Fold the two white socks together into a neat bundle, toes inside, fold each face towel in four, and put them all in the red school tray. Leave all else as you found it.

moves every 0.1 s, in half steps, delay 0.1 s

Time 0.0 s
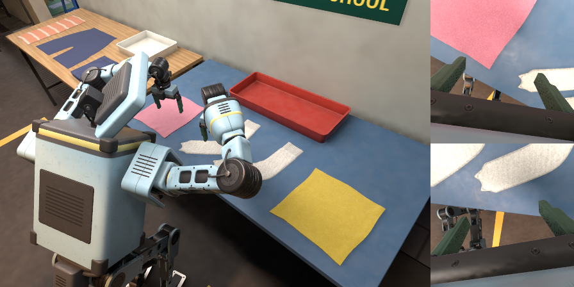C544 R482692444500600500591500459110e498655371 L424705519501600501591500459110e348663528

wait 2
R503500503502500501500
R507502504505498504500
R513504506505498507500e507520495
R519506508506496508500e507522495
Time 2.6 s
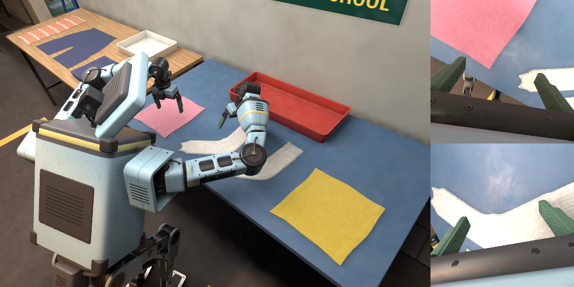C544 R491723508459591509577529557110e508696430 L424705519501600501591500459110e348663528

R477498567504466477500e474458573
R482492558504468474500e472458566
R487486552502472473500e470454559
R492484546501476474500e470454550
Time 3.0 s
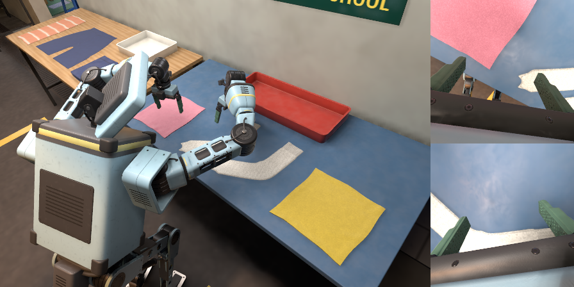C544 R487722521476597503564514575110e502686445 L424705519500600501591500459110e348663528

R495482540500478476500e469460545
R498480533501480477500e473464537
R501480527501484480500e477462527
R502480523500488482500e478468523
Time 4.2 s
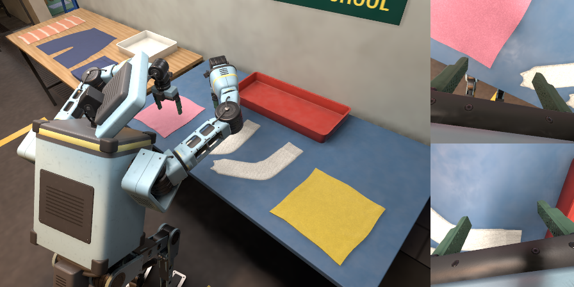C544 R486715532501600500549500587092e493674457 L424706515501600501585500447089e348664528

R500500500500502500460 L503520432500564500471
R500500500500500500460 L503522426499568502500
R500500500500500500472 L503520426499568502475
L503520426500568500500e525512490
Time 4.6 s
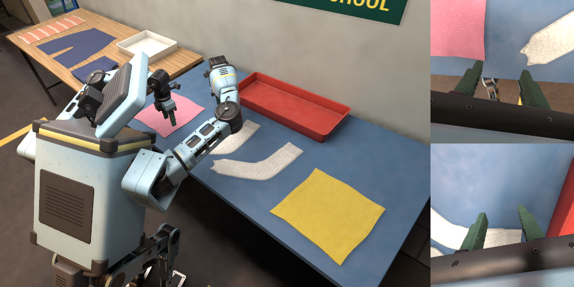C544 R486715532501600500550500587035e492674457 L425711499500600500548500412046e353667527

L503520429500566500484e527510487
L503516442499554502500e525508487
L501514459499540502500
L500506479498520499500
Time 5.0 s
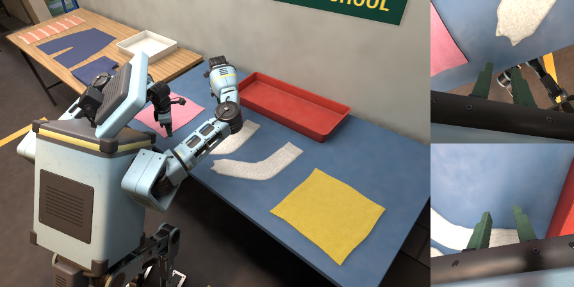C544 R486715532501600500550500587035e492674457 L425714486500600500508500400030e359669524

L501502493498506499500
hold
hold
hold
B502496495
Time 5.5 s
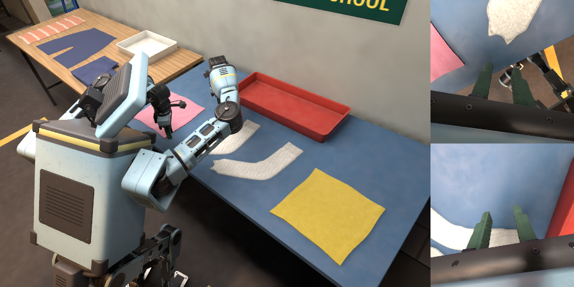C544 R486715532501600500550500587035e492674457 L425715485500600500506500400030e359670524

B504490486
B507484476
B510478468
B512472461
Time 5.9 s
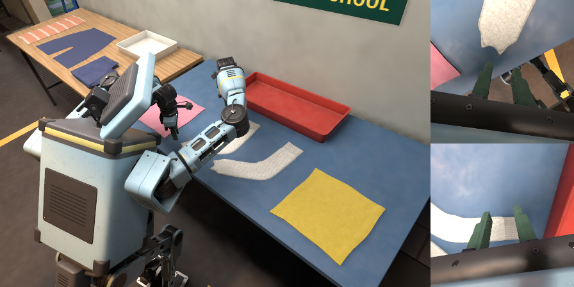C544 R501714523501600500555500583035e502674448 L437715481500600500499500400030e373670524

B513469455
B514467452
B514466451
B514467453
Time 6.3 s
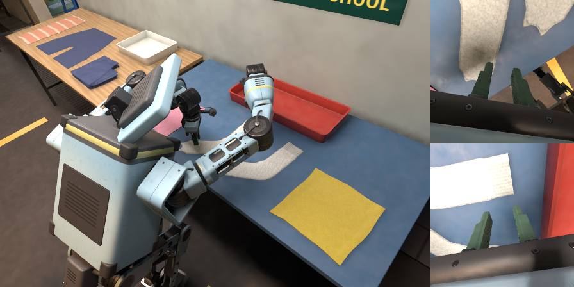C544 R532715501501600500567500574035e522674427 L462715469500600500485500401030e405670520

B513469455
B512473460
B510478468
B507483476
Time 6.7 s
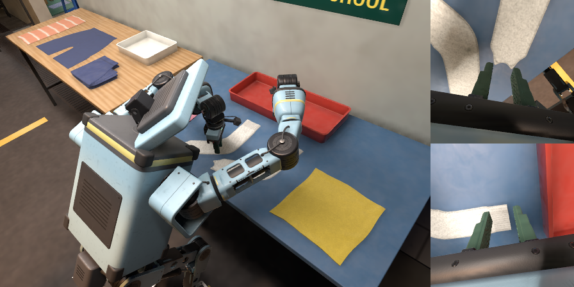C544 R555715479500600500575500566035e536674407 L482715455500600500473500404030e432670514

B504490485
hold
hold
hold
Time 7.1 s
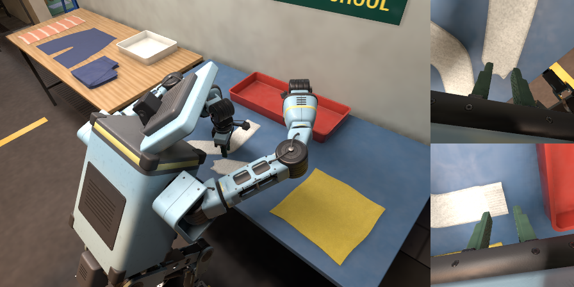C544 R559715474500600500577500564035e539674402 L486715452500600500470500405030e437670512

L500500500
hold
hold
hold
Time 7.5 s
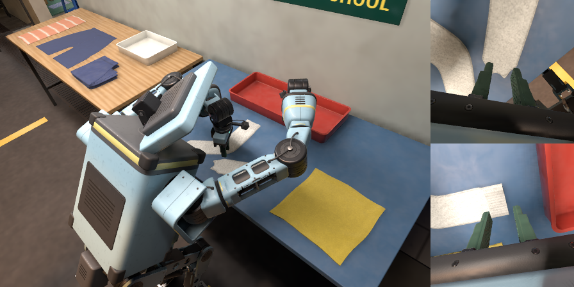C544 R559715474501600500577500564035e539674402 L486715452500600500470500405030e437670512

R503518497 L501520498
R505538494 L504544495
R508558491500502500500 L507562495
R509564489502502501500 L507570495
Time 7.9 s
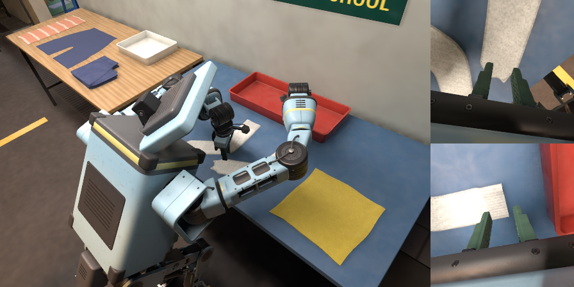C544 R560722473501600500578500563035e540678400 L487723452500600500470500405030e438674512

R505554491 L505560494
R504540495 L504544495
R501532498 L501534498
R501530498 L500530500
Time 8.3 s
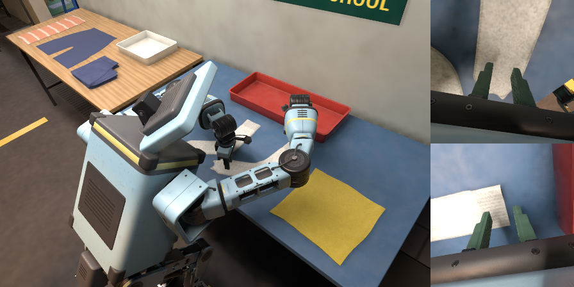C544 R561732472500600500578500563035e541683398 L488734451500600500470500405030e440680512

R501528498e501506498 L500530500
R498526499 L500526500
R498514499 L498518499
hold
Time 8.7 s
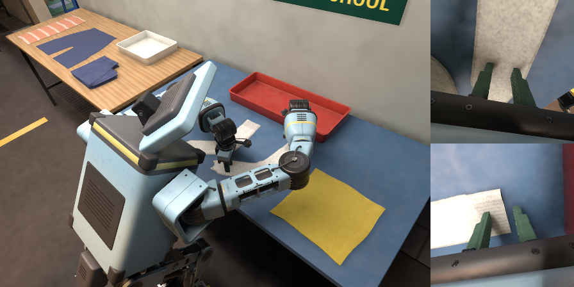C544 R561736472500600500578499563035e541684398 L488737451501600500470500404030e440682512

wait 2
R503508500 L500512500
R503506500500502500465 L500508500500500503490
L500508500500500503490
R503506500500500500500 L500508500500500500490
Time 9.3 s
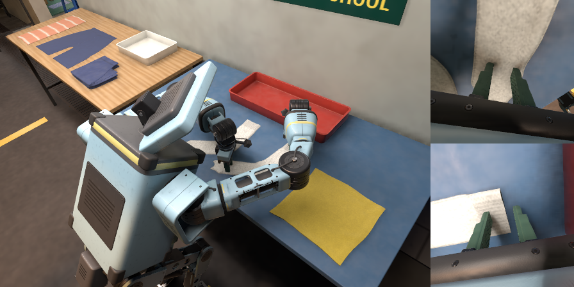C544 R561736472500600500578500562025e541684398 L488737451500600500470500404020e440682511

L500508500500500500490
R502506501 L499508502500500500494
L499508502499502502495
hold
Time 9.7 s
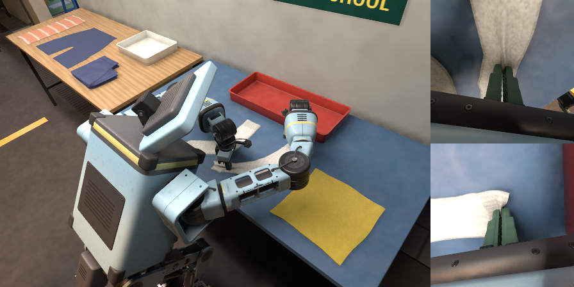C544 R561736472500600500578500562002e541684398 L488737451501600500470500405004e440682512

hold
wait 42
R500502500 L499504502
R497484503 L497484503
R495460509 L493460508502498501500
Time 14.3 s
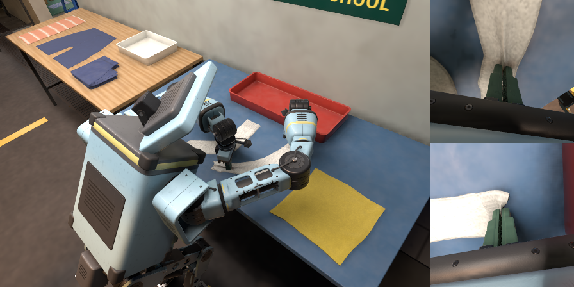C544 R561735472500600500578500563002e541684398 L487736451500600500470500405004e439681512

R484440518 L485440514
R472436529501498498500 L476438522500498500500e479458519
R457454547503494497500 L462454536500496500500e466470537
R444476562503492497500 L450476546500494500500e457486547
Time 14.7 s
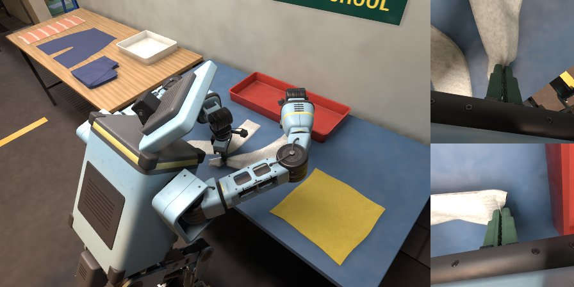C544 R555722478501600502577498564002e539678404 L482723456500600500472500404004e434674517

R437496570501492496500 L444492552500492500500
R436496571504492495500 L443498554500492500500
R433506569504492498500 L440504554499492502500
R436500571505492497500 L443500554499492502500
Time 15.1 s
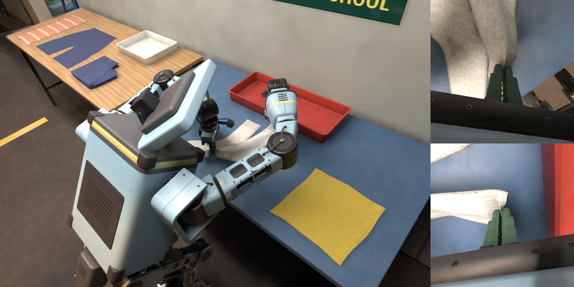C544 R541722494503600503573495569002e533677417 L469723468501600500478500403004e422675529

R436502571504492495500 L443502554502494501500
R434506570504492495500e458496561 L443506551502494501500
R441518563505492497500e460500555 L447518547499494502500e436508540
R450530555504494498500 L454530542499494502500
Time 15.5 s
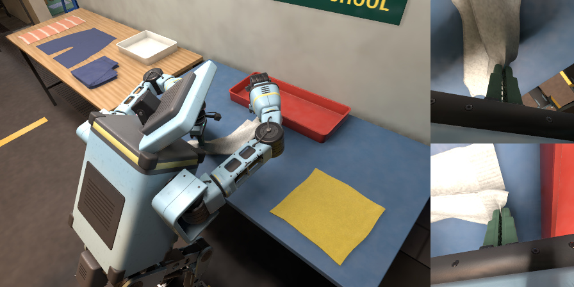C544 R527724509506600506568491573002e524677430 L457725479500600500482500402004e408677539

R461536545504496498500 L466536534502494501500
R468542534503496497500 L473542525
R482538518 L484540515
R492530509 L492534506
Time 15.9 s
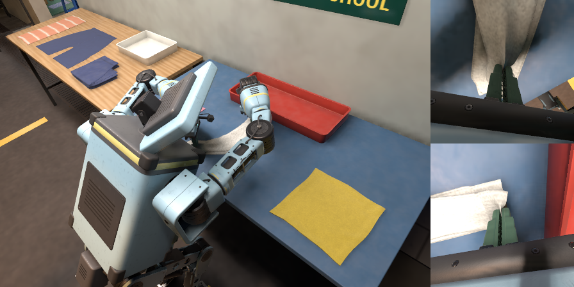C544 R520732517508599508566489574002e518681436 L451733485500600500485500401004e400682543

R497518503 L496520502
L500506500
hold
hold
R500500500499500502538 L500502500500500500536
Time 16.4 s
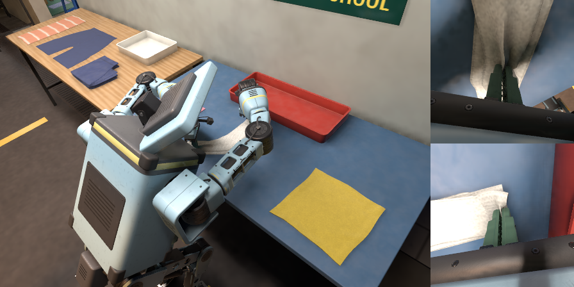C544 R520734517507599508566489574002e518683436 L450736485500600500485500401004e399683543

hold
R500502500
hold
hold
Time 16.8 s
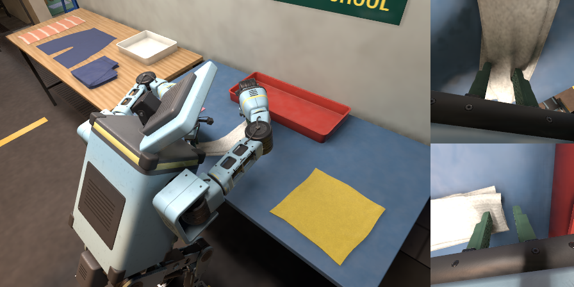C544 R520735517507599507566490574040e518683437 L450736485500600500485500401040e399683543

hold
R500496500 L500496500
R498472499 L500476500
R498446493 L500452500500498500500
R502434470e521460473 L496438502500486500500
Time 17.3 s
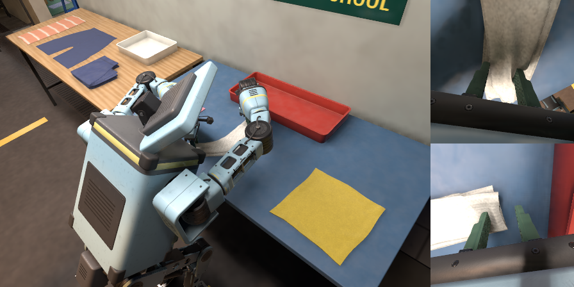C544 R520730517507599507566490574040e518680436 L450732485500600500485500401040e399681543

R506438441e542458449 L492440501500472500505
R511456417497502503500 L490458499500454500500
R514476401496502505500 L490478499500440500500
R515486397496502505500 L492486501500432500503e486470498
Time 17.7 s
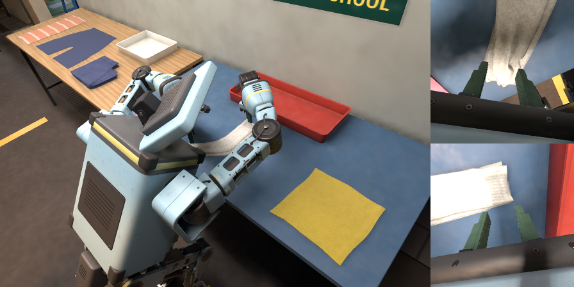C544 R521719503506600507567491574040e529674421 L448721485500600500512500401045e397674542

R515486394495502503500 L490486502502430501506
R515486394495504503500 L487486502502430501500
R513486395496504505500e534492405 L489488501500432500503
R513486395496502505500e527490407 L489490501500432500500
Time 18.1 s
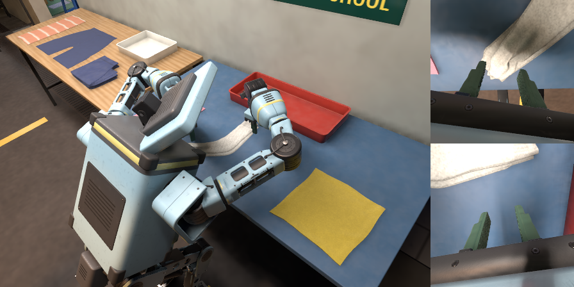C544 R524716480504600504569494572040e539673401 L446718485500600500561500421054e394668542

R515486394495502503500e521496408 L487490500500430500503
R515488394495502503500e517502404 L487490500500430500500
R514488401496502505500 L489488501500434500500
R511488417496502505500 L490490502500448500500
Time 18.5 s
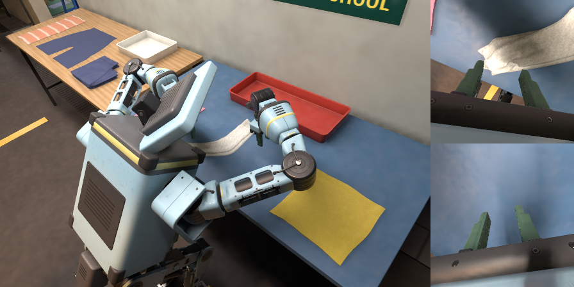C544 R527713457502600502570497572040e543673380 L443716485501600500593500462057e390664542

R508492438496502502500 L492494501502462501500
R505496467 L496498502502478501500
hold
hold
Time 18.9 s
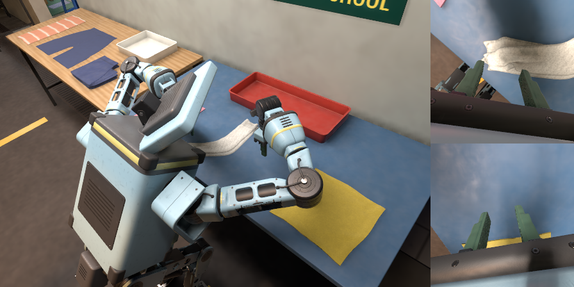C544 R528711446501600500570499571040e543674373 L442715486500600501599500486057e389662542

hold
L498526496
L497556492e508522507
L496570489e513528506
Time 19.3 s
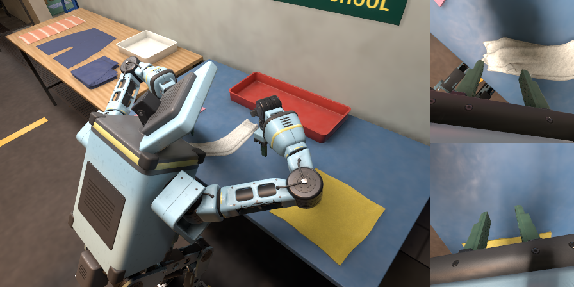C544 R528711446500600500570500571040e543674373 L442719485500600501599500486057e390665542

L496570489e517532504
L498556493e510528506
L498542496
L498534499
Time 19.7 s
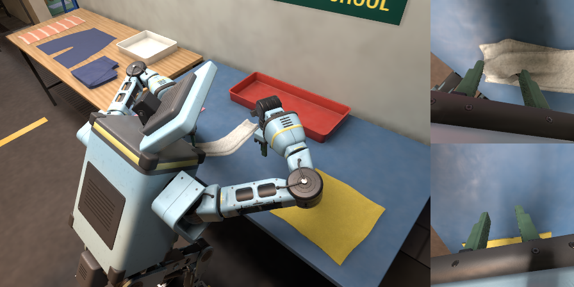C544 R529711446500600500570500571040e543674373 L441732483500600500599500486057e393671543

L500530500
L500518500
hold
L499510502499500502490
